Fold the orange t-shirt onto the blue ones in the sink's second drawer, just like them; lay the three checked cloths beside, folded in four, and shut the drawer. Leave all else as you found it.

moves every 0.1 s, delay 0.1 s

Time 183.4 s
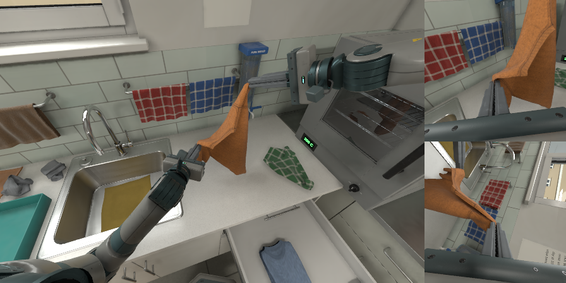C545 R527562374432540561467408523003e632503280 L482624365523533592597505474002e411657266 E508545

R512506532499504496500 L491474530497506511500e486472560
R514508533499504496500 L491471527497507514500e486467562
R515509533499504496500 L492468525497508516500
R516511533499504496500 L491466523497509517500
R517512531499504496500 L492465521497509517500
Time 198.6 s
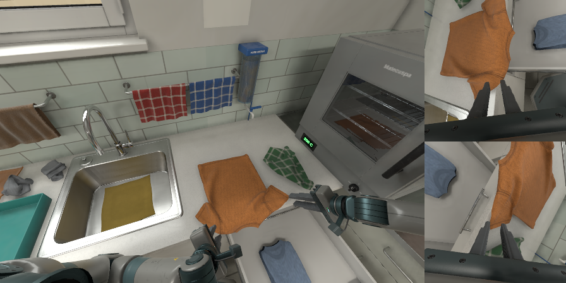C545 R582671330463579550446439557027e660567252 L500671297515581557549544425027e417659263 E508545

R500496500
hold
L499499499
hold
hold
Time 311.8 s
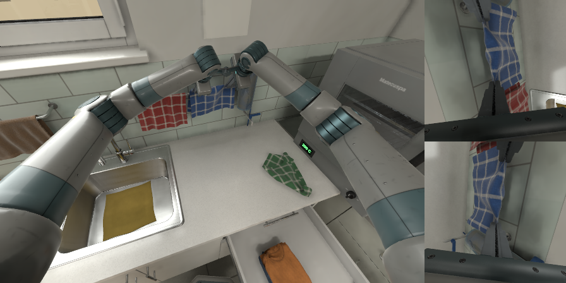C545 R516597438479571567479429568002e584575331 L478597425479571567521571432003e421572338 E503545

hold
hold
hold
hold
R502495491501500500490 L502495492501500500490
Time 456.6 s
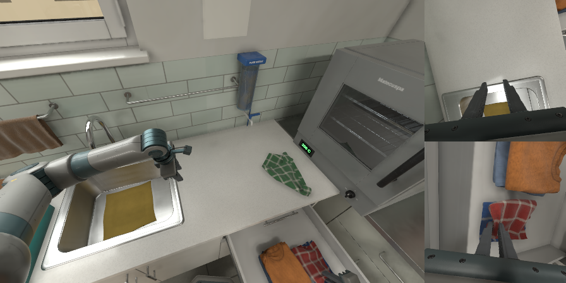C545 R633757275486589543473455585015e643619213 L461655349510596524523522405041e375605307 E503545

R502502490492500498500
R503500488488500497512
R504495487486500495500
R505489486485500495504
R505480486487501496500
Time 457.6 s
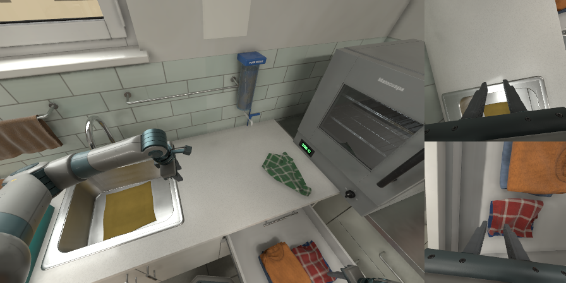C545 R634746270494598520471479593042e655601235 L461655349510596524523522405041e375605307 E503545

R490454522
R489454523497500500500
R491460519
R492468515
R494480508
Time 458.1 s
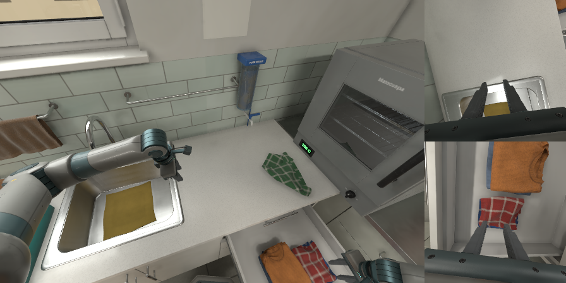C545 R631729278495598517471482594042e660587239 L461655349510596524523521405041e375605307 E503545

R497489504
R498495501
hold
hold
hold
R495491503499501500503
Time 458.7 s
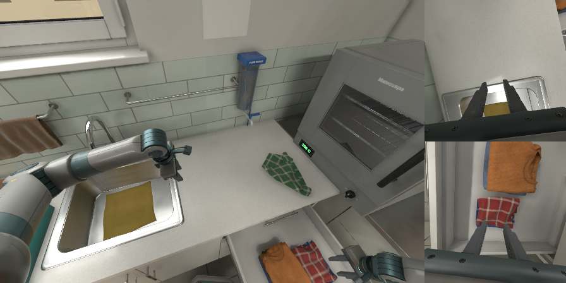C545 R630725280495598517471483594042e661583240 L461655349510596524523522405041e375605307 E503545

R491482507498502500505
R485468514497504499500
R481458518497505499500
R477450521496506499500
R475448522496506500503
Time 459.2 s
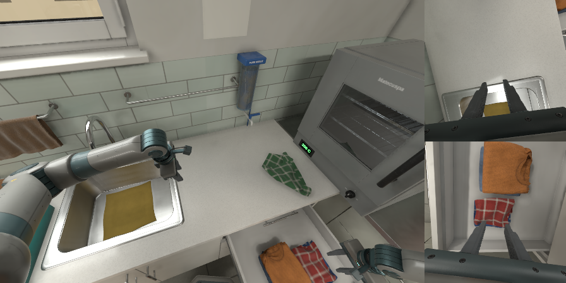C545 R627717284496599514474485595047e662580240 L461655349510596524523522405041e375605307 E503545

R474448523496506500500
R474449525496507500504
R474451527496510500500
R474453529497514500505
R473456532497517501500
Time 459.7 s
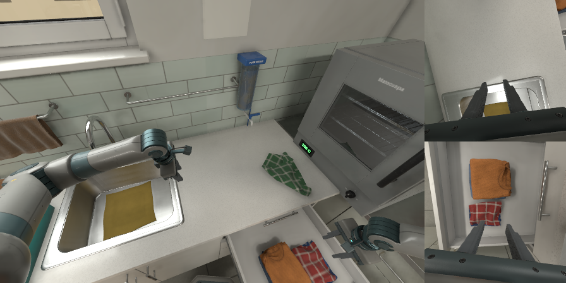C545 R617698294497600509483490598054e663574241 L461655349510596524523522405041e375605307 E503545

R472458533498520501506e496501525
R472460535498522501500
R473462536498523501505
R474465537498522501500
R476468538498522501504
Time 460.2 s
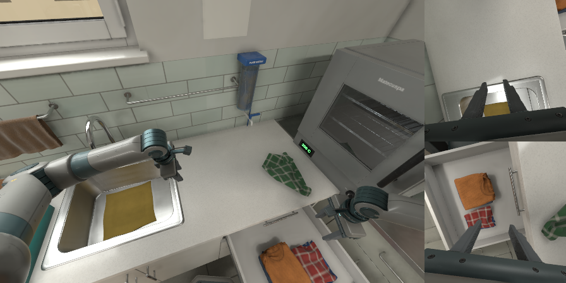C545 R608683306498600507507493600070e661574250 L461655349510596524523522405041e375605307 E503545

R479473539499522500500
R482478541500523500504
R486483542501523499500
R489487544501523499504
R491490543501522499500
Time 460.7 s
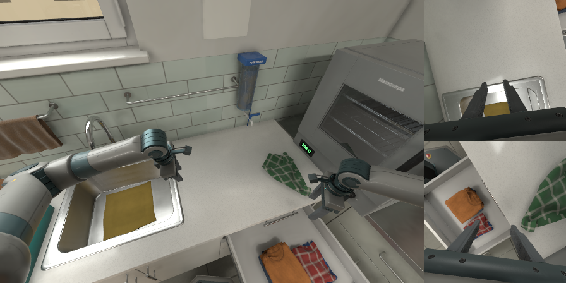C545 R599672321499600505537495593078e657578263 L461655349510596524523522405041e375605306 E503545

R492491544502522499504
R492492544502522499500
R492493545502523499504
R492494546501523499500e478508538
R492495548502522499503e476507539
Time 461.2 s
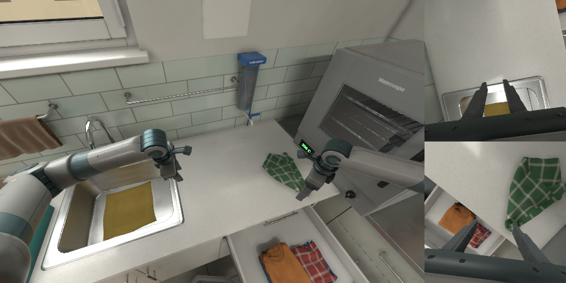C545 R596668339502600506563494577090e651582276 L461655349510596524523522405041e375605306 E503545

R492496551502521499500e474507540
R493499554502519500503e472507540
R493500557501518500500e468509541
R494501559501518501503e465510541
R493502561502518501500e462509542
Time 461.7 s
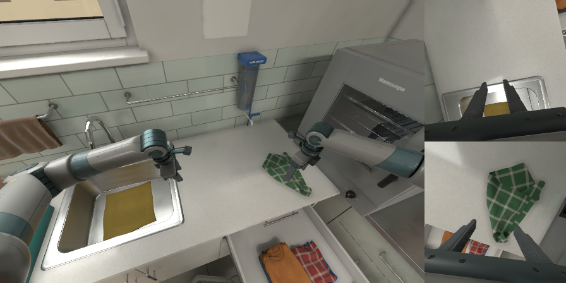C545 R593667361505600506584492553096e641584290 L461655349510596524523522405041e375605306 E503545

R494503560502517501500
R494502552502515500500
R496502541502511500500
R497500525501507500500
hold
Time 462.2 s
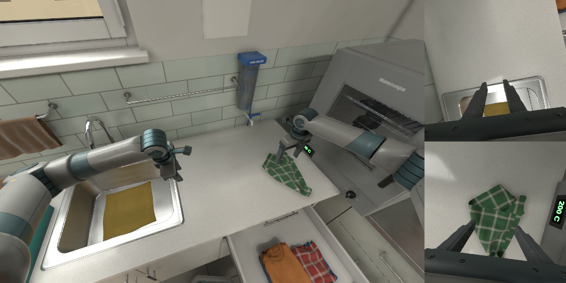C545 R591669383505600506594493533099e627587304 L461655348510596524523521405041e375605306 E503545

hold
R500499500
R500499500501500500500
hold
hold
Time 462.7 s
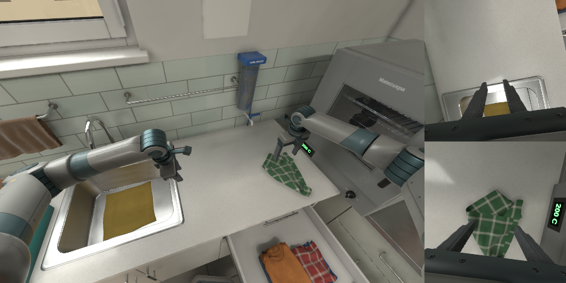C545 R590669387505600507595493530099e625587307 L461655349510596524523522405041e375605306 E503545

R500500499500496500500
R499502498500492499493
R499504498499485499500
R498505498498480499495
R497506498498476499500
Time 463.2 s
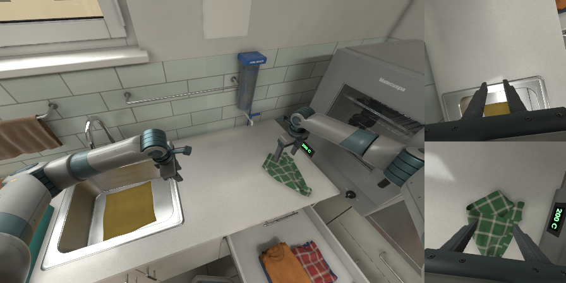C545 R590670387505600507592493540087e625588307 L461655348510596524523521405041e375605306 E503545

R497506498498475499494
R497506498498474499500
R497506498498474499495
R497507498498474499500e494499505
R497507498498474499494
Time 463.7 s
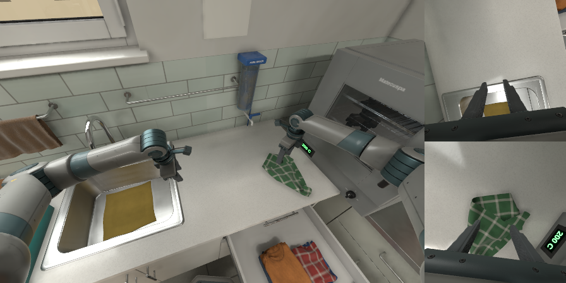C545 R589673386504600505575493566076e624588307 L461655348510596524523521405041e375605306 E503545

R497507498498474499500
R496506498498474499495
R497507498498475499500
R497507498498475499494
R498507498498475499500
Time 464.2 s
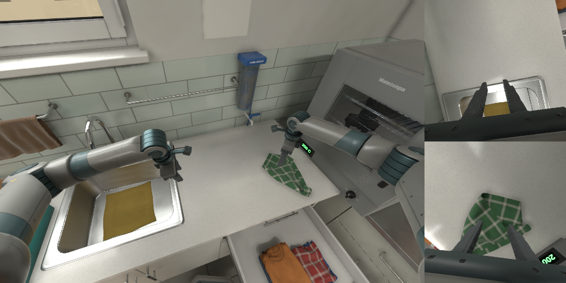C545 R588676386504600504544495590059e622588308 L461655348510596524523521405041e375605306 E503545

R498506498498474499495
R498506498498474498500
R497506498498474499494
R497508498498474499500
R497509498498474500493
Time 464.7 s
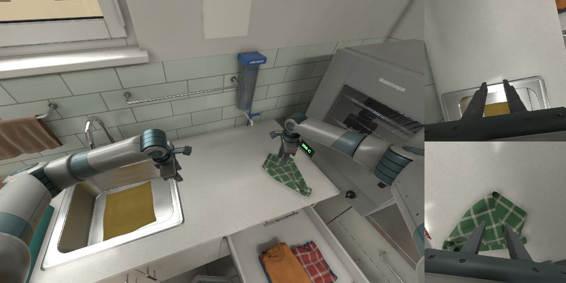C545 R587679386505600502510497599048e620589310 L461655348510596524523521405041e375605306 E503545

R498511498499474502500e495502503
R498513498499475503497
R499512498499479503500
R499510498499483503500
hold
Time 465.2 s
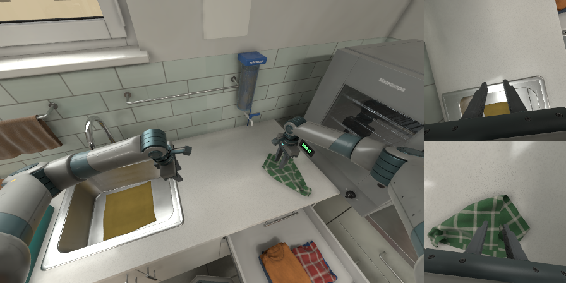C545 R586684385502600501477499597038e619590310 L461655348510596524523521405041e375605306 E503545

hold
R500500499
R500499499500499500500
hold
hold
hold
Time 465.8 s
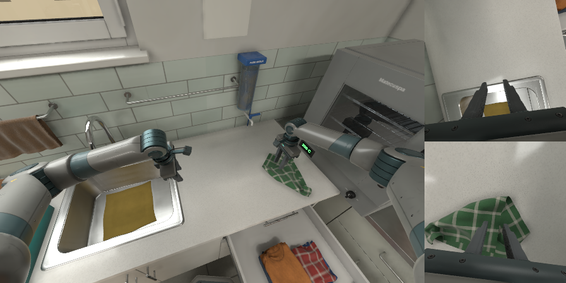C545 R586685385500600501470499595038e619591310 L461655348510596524523521405041e375605306 E503545

R499505498
R499510497
R499515496
R499515497
R499511498
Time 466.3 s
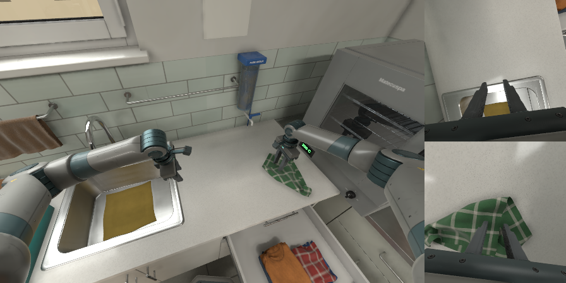C545 R586688385500600500470500595038e618592310 L461655348510596524523521405041e375605306 E503545

hold
hold
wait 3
R500500498
R500501498
R500502498
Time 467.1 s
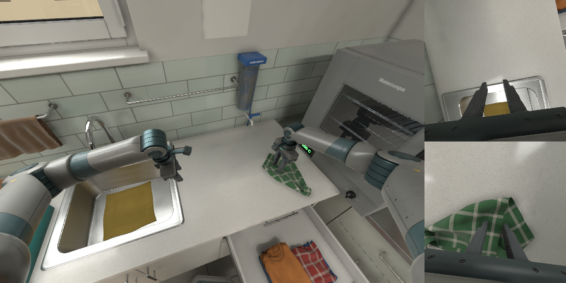C545 R586691385500600501470500595038e617594310 L461655348510596524523521405041e375605306 E503545

R500502499
R499502499
R499502499
R500502499
R500502499
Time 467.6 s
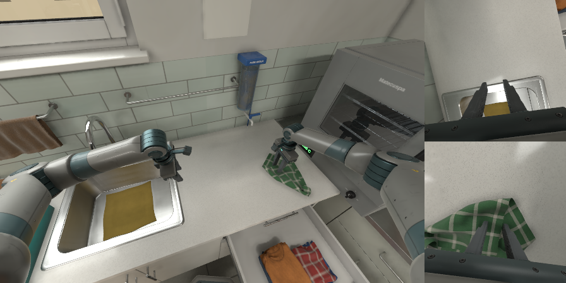C545 R586692385500600501470500595038e617595310 L461655348510596524523521405041e375605306 E503545

hold
hold
R500502498500500500492
R500502497
R501502496500500500490
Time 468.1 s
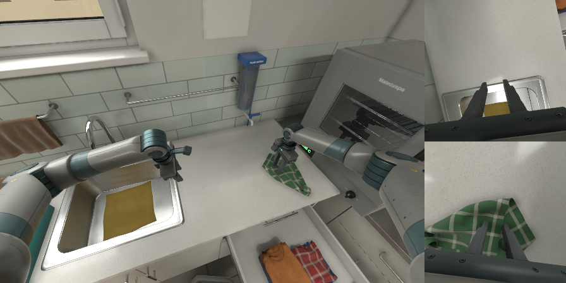C545 R586692385500600500470500595036e616595310 L461655349510596524523522405041e375605306 E503545

R501501495
R502501494500500500490
R502501493500501500490
R502502493500500500496
R502502492
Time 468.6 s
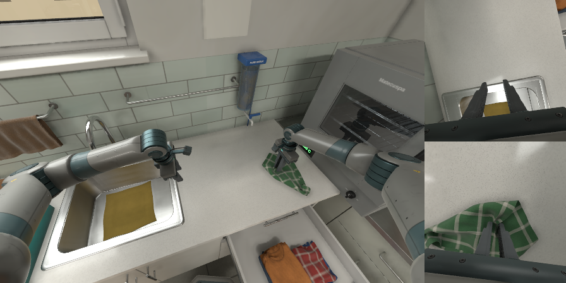C545 R586692384500600500470500595016e617595309 L461655349510596524523521405041e375605306 E503545

R501502493500500500495
R502502493
R502502493
R502502493
R502502493
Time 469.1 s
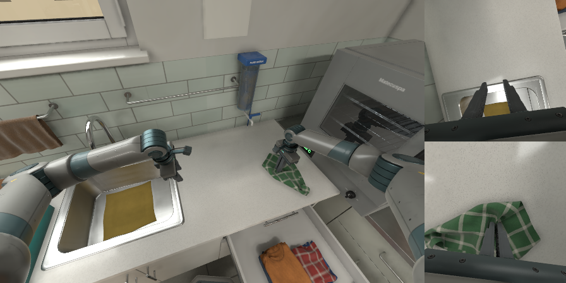C545 R587692382500600500470500595005e619595308 L461655349510596524523521405041e375605306 E503545

hold
hold
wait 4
R499499497
R498496496
R496492495
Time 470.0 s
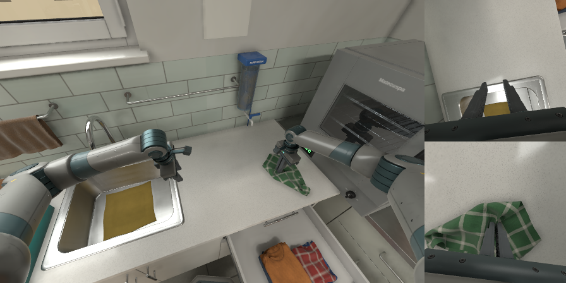C545 R587692381500600500470500595005e620595307 L461655349510596524523521405041e375605306 E503545

R494488494500500500495
R493485494
R492485494
R494487495
R495489495
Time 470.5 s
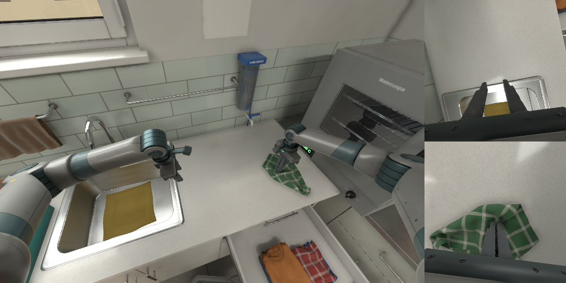C545 R585688379500600500470500595002e622593307 L461655348510596524523521405041e375605306 E503545

hold
R498495498
hold
R499498499
hold
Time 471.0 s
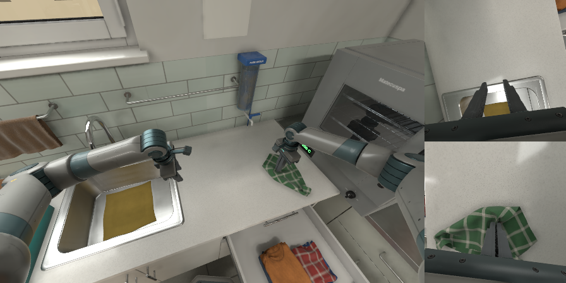C545 R584686378500600500470500595002e623592306 L461655349510596524523521405041e375605306 E503545

hold
hold
R494498496 L498499500500502501500
R487497492 L496499501500505501500
R477495487 L492499503499509502500
R469494483 L489500504499512503500
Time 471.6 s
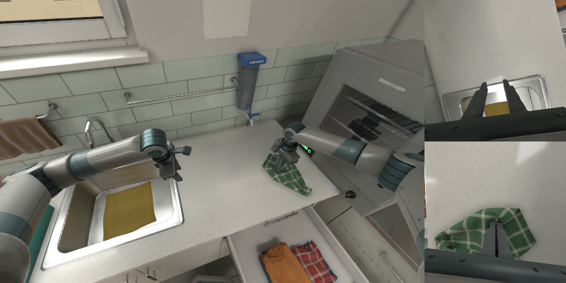C545 R582685377500600500470500595002e623592306 L461655349510597524520522404041e375604306 E503545

R465494481 L487500505499514504500
R463495479 L486499506499516504500
R463497477 L486499506499518504500
R464499476 L486499506499519504500
R464501475e492505504 L486499506500520504500
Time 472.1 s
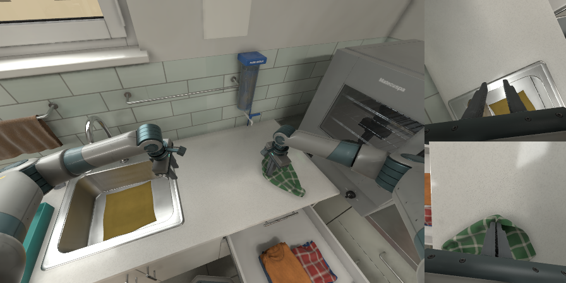C545 R568684369500600500470500595002e622593307 L456655351510597520499520402041e372600306 E503545

R464502475e491505505 L487499506500521504500
R463503476 L488499506500521504500
R462503478 L488499507500521504500
R461503480499500501500 L489499508500520504500
R461502483 L490500507499519504500
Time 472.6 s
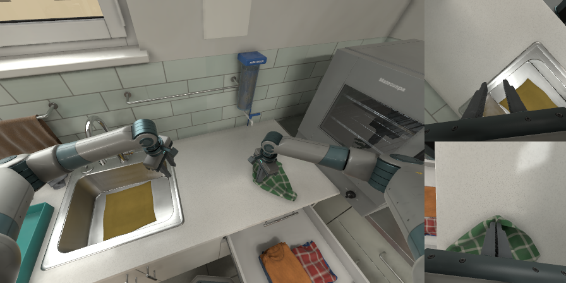C545 R554685360500600500470500595002e619595308 L451655354510598517470519407041e368596305 E503545

R460501485 L491501507499518503500
R460501486 L491501507499518503500e498490503
R459501486 L491500507499518503500
R458501486 L491500507499518503500
R458502486 L491500507499518503500
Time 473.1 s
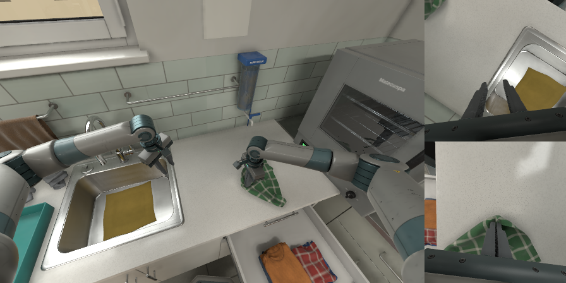C545 R540686355500600499470500595002e611599312 L447656357509599514449516416041e367592306 E503545

R459502486 L491501508499518503500
R460501486 L492501508499518502500
R459501486 L493501508499518502500
R459500486 L494501507500518502500
R459500486e468506511 L495501507500517501500
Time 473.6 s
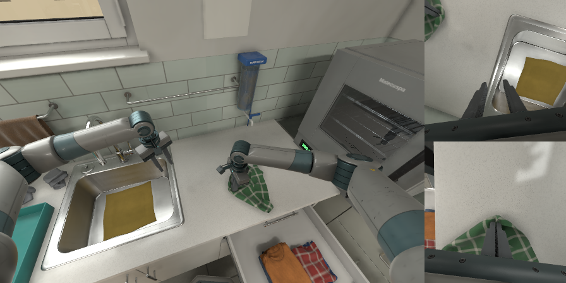C545 R523687350500600499470501595002e600603316 L444657361508599510429513431041e367590307 E503545

R459500486 L495502507500517501500
R459500486 L496502508499516500500
R459500487 L496502508499516500500
R459500487 L497502508499516500500
R460500486 L497502508499517500500
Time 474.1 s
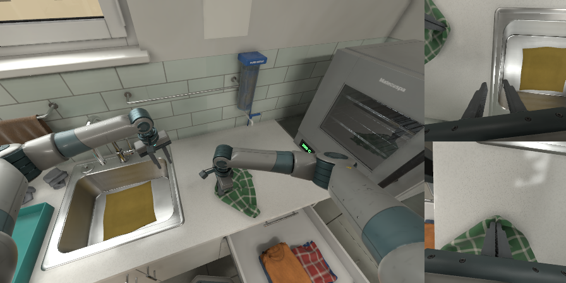C545 R506687344500600499470501595002e587606319 L442658364510599506414511451041e368588308 E503545

R461499486 L497502507499516500500
R466499488501500500500 L497501506500514500500
R473499490 L498501505500511501500
R483499493
R492499496
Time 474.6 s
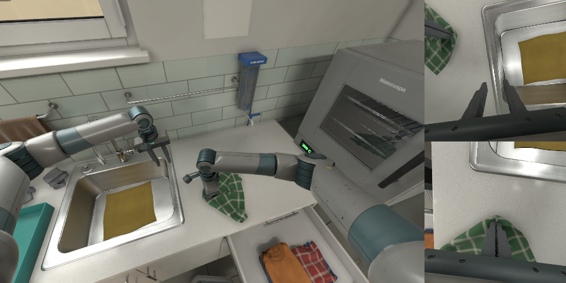C545 R492687340500600500470500595002e575609321 L440659367510599503406511468041e369588309 E503545

hold
L501499499500501500500
hold
hold
hold
hold
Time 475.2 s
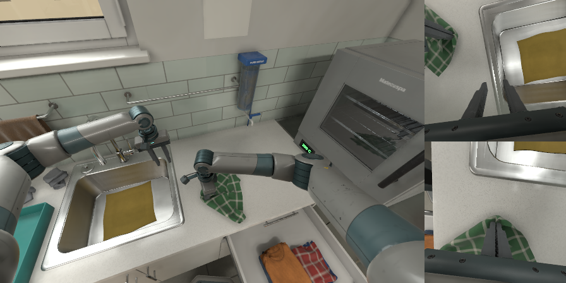C545 R490687339500600500470500595002e573609321 L440659368510599503405510471041e369588310 E503545

hold
R502499499
R503499499
hold
hold
hold
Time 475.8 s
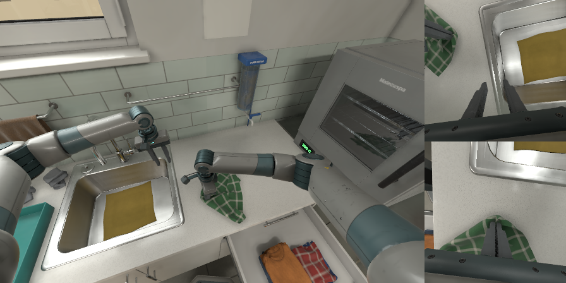C545 R491687339500600500470500595002e573609321 L440659368510599503405510471041e369588310 E503545

R501501499
R500503500500500500510
R499505501500499500506
R498505503500499500513
R497504506
R496501508500500500526
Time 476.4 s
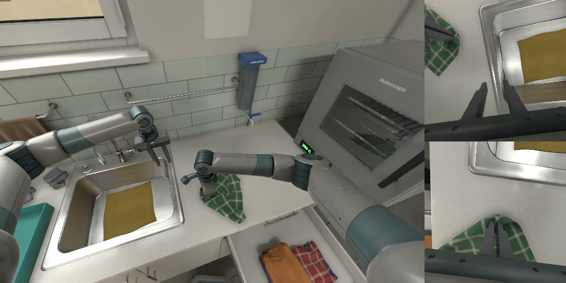C545 R490689340500600500470500595007e573609321 L440659368510599503405510471041e369588310 E503545

R496495509
R497487509
R500479509 L502498498
R503473509500500500503 L503499498
R510472513500498501500 L508501496500499500500
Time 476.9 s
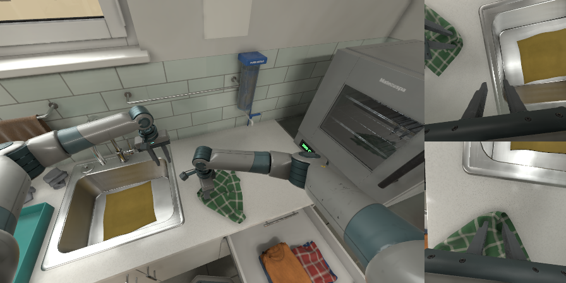C545 R489688343500600500470500595035e571608322 L440659368510599503405510471041e370588310 E503545

R517473519500495501500 L514503493500498501500
R525476527500492502500 L521505490
R531479532500489503500 L526507488500497502500
R535481536499488503500 L529508487499497502500
R537481537499488504500 L531508487499496502500
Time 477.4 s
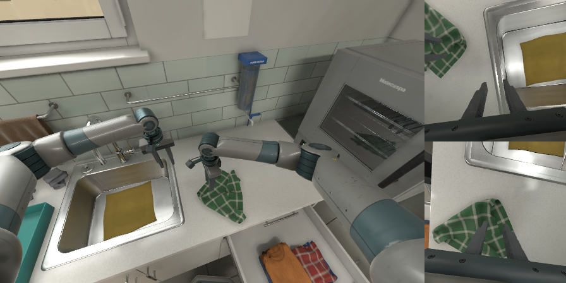C545 R495677352498600500463500593038e577601325 L445661366509600503406510468041e372590311 E503545

R536481537499488504500 L531508486
R536482536500488504500e521480503 L532509486500497501500
R534487534501489503500 L536511485500497501500
R531490533502489502500 L541513485499496502500
R528494530502490502500 L546514484499496502500
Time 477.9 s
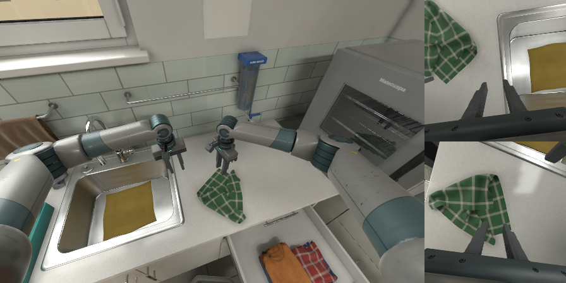C545 R507671365494600498449499586038e586593325 L456664361507600502407508465041e380594315 E503545

R527496529503491502500 L549515484499496502500e542514518
R525498528503491502500 L551515484500496502500
R525499528504492502500 L551516484500497502497
R525499528503492502500 L551516484499497502497
R524499528503492501500 L551516484499497502500
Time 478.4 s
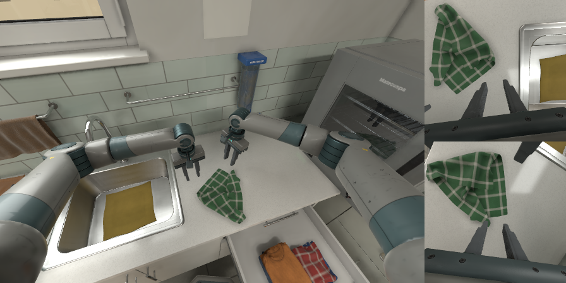C545 R518669379491600500437495578038e590590325 L476671355504600502409504459038e395600322 E503545

R523499528503491501500 L552516484499496502500
R523499527503491501500 L550515484500496502500
R520499523503492502500 L544513486500497502500
R516499518503494501500 L534510489500498502500
R510498511 L522506493
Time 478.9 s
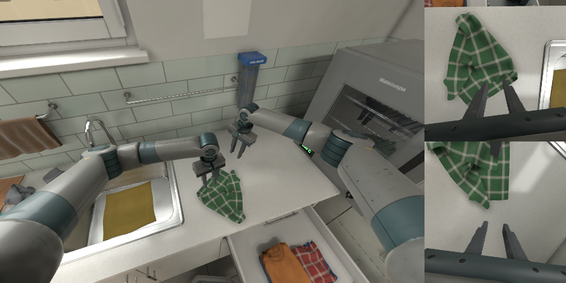C545 R527669389489599502430491570038e591589325 L494677350501600500411501455038e414606325 E503545

L511503495500499500500
hold
hold
R499499499500500500500
hold
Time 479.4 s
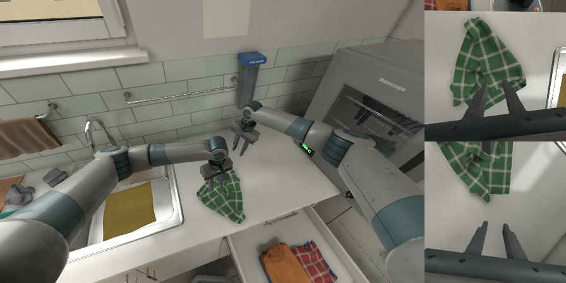C545 R530669393488599503427489567038e591589325 L501680348500600500411500454038e419608326 E503545

hold
R500499498 L500501501500497500500
L499504504500493500500
L499508507500488500500
L500511510500484500500
